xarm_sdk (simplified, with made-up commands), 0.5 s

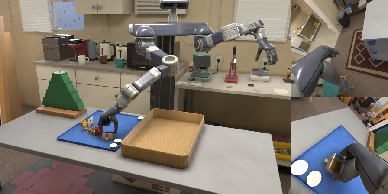R 442 -531 49, 0 0 -100, -47 -88 0, 38, tips 15 11 125, 15 84 125, 6 43 74, -10 41 66, -21 39 59. L 366 472 336, 0 0 -100, -100 0 0, 96, tips 15 12 123, 21 -106 124, 4 -106 125, -13 -107 122, -28 -104 102. Base. Camera 1631 -737 629, -90 31 -32, 32 95 0
right.set_servo_cartesian([441.6, -530.8, 49.2, 179.9, -0.2, -27.8])
right.set_gripper_position(334)
right.move_thumb(14.7, 10.7, 124.5)
right.move_index(15.0, 83.6, 125.4)
right.move_middle(6.2, 43.3, 74.4)
right.move_ring(-9.6, 40.6, 66.3)
right.move_little(-21.3, 39.2, 59.3)
left.set_servo_cartesian([365.9, 472.4, 335.5, 180.0, 0.1, -90.0])
left.set_gripper_position(850)
left.move_thumb(15.1, 12.0, 123.1)
left.move_index(21.1, -105.7, 124.2)
left.move_middle(4.0, -106.2, 125.3)
left.move_ring(-12.5, -106.9, 121.5)
left.move_little(-28.1, -104.4, 102.2)
base.move(0.0, 0.0, 0.0)

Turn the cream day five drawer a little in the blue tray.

right.set_servo_cartesian([441.6, -531.3, 28.5, 179.8, -0.3, -27.9])
right.set_gripper_position(337)
right.move_thumb(14.7, 10.5, 124.5)
right.move_index(15.0, 83.8, 125.4)
right.move_middle(6.2, 43.1, 74.4)
right.move_ring(-9.6, 40.6, 66.4)
right.move_little(-20.6, 38.7, 59.3)
left.set_servo_cartesian([365.9, 472.3, 335.6, 180.0, 0.1, -90.0])
